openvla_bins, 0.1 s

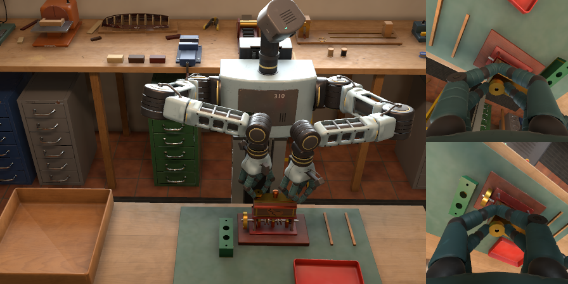R 128 141 1492, 0 81 59, 86 -29 41, 0, tips 19 -6 127, 19 4 126, -19 17 131, -19 -18 131. L 250 161 1464, 0 81 59, -86 30 -41, 0, tips 19 6 126, 19 -3 125, -19 -17 130, -19 17 130. Base. Camera 2026, 0 -81 -59

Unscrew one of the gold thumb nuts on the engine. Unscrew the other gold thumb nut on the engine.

126 130 126 128 91 102 0 128 123 130 128 135 131 128 135 132 128 121 132 130 126 130 128 91 101 0 128 133 130 128 121 132 128 121 133 128 135 133 128 128 128
